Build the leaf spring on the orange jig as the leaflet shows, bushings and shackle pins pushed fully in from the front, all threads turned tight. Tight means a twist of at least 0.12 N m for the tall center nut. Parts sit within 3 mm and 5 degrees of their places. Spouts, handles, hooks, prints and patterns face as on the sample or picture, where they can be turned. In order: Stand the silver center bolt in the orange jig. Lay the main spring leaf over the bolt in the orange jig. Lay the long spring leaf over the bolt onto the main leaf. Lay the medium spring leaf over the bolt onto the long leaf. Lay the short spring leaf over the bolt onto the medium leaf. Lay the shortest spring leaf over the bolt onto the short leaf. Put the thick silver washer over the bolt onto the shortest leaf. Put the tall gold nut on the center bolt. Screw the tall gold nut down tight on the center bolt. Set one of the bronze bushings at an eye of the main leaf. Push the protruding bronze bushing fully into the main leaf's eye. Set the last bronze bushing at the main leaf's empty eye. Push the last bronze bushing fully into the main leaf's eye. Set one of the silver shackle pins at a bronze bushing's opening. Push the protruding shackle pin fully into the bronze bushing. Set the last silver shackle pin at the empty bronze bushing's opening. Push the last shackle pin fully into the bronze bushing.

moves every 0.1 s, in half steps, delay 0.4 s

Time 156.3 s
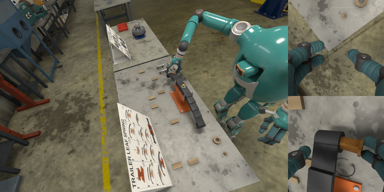C551 R530693468464593489589538527078t500453645i512549646m488547647e589615534 L603651306475595481543528586035t500527646i512475647m488475647e684600284

R465496489i500484501m500485501e487498489
R465496489i500480502m500480502
R465496489i500477501m500477501
R465498489i500475501m500475501
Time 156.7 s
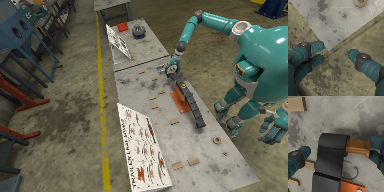C551 R527694468466593490590536527086t500453645i512557645m488557645e587616533 L603651307475595481543528586035t500527646i512475647m488475647e684600284

R465498489i500473501m500473501
R468498490i500472500m500473500
R468498490i500473500m500474500
R470498490i500474499m500475499
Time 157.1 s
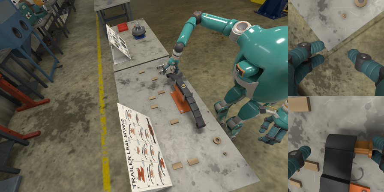C551 R524694467467594490590535527088t500453645i512558645m488558645e585616530 L603651307475595481543529586035t500527646i512475647m488475647e684601284

R469496491i500473499m500474499
Ri500472499m500473499
R470494490i500471498m500472499
Ri500470498m500471498
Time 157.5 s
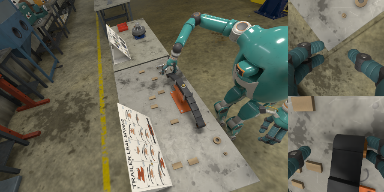C551 R521694466467594491590534527082t500453645i512552646m488552646e583617529 L603651307475595481543529586035t500527646i512475647m488475647e684601284

Ri500469498m500469498
Ri500468498m500468498
Ri500467497
Ri500466497m500467497
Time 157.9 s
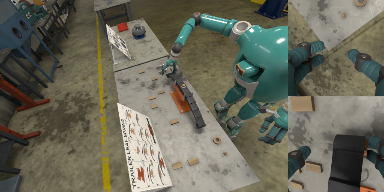C551 R521694466468594491590533527081t500453645i512551646m488551646e583617528 L603651307475595481543529586035t500527646i512475647m488475647e684601284

Ri500465497m500466497
Ri500464496m500465497
Ri500463496m500464496
Ri500463495m500464496
Ri500463495m500464495
Ri500463495m500464495
Ri500462495m500463495
R478494491i500462494
R491494496m500463495
R502492499i500464494
R507492501
R507490501i500474494m500475494
